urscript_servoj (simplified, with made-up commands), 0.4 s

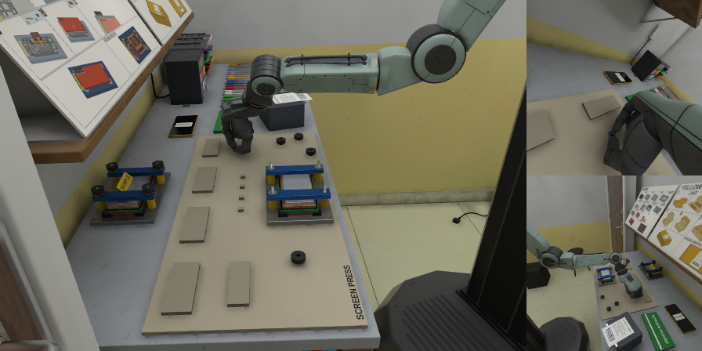R joints 26 22 67 -32 -67 60, 595 -355 10, 1 -2 -100, 18 -98 2, 2, tips 22 40 129, 25 69 131, 8 53 79, -14 50 70. Torso joints 731. Base. Camera 853 602 504, -28 -82 -50, -94 34 -3
servoj([0.4609, 0.3788, 1.1738, -0.5597, -1.1699, 1.0479])
rq_move(250)
set_thumb([0.022, 0.040, 0.129])
set_index([0.025, 0.069, 0.131])
set_middle([0.008, 0.053, 0.079])
set_ring([-0.014, 0.050, 0.070])
set_torso([0.731])
set_base([0.000, 0.000, 0.0000])

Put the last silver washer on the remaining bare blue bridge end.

servoj([0.3983, 0.2992, 1.3567, -0.5616, -1.2900, 1.0452])
rq_move(255)
set_thumb([0.022, 0.043, 0.128])
set_index([0.025, 0.066, 0.130])
set_middle([0.008, 0.053, 0.080])
set_ring([-0.014, 0.050, 0.071])
set_base([0.000, 0.000, 0.0006])
